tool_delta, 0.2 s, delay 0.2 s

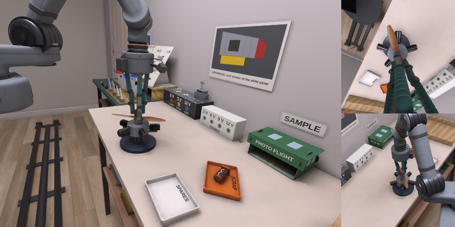R -101 222 584, 0 100 0, -31 0 95, 26. Base. Camera 1155, 2 36 93, 100 -6 0

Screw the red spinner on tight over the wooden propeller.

R500500500500500393510 B500500500
